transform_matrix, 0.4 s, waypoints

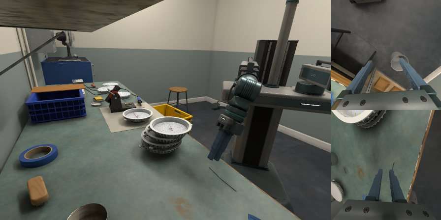R 714 -317 61, 28 -29 -91, -64 65 -40, 20. L 793 170 41, 0 0 -100, 0 100 0, 80. Camera 1220 -340 397, -90 -27 -35, -29 96 3
right matrix: -0.711 -0.643 0.284 0.714 -0.703 0.651 -0.286 -0.317 -0.001 -0.403 -0.915 0.061; gripper: 0.020
left matrix: -1.000 0.000 -0.002 0.793 0.000 1.000 0.001 0.170 0.002 0.001 -1.000 0.041; gripper: 0.080

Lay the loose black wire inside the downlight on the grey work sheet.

right matrix: -0.712 -0.703 0.010 0.741 -0.703 0.711 -0.013 -0.287 0.001 -0.016 -1.000 0.040
left matrix: -1.000 0.000 -0.001 0.793 0.000 1.000 0.000 0.170 0.001 0.000 -1.000 0.040
